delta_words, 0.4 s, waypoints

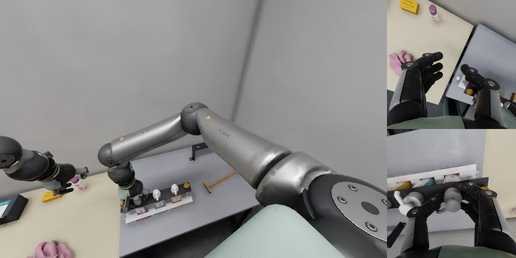R -248 666 275, 0 100 -1, -97 0 -24, 30, tips 0 -22 145, 23 17 146, 0 25 147, -23 17 145. L -473 541 297, -17 93 33, 79 -7 61, 35, tips 0 28 144, 23 -25 147, 0 -25 146, -23 -25 146. Base. Camera 1659, 0 66 75, 100 0 0

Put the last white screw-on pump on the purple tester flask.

R left 1 down 1 near 1 cw 47 tipright 1 close 1t500499500i500501500m500500500r500500500 L right 0 open 1t500500500i500500500m500500500r500500500 B500500500
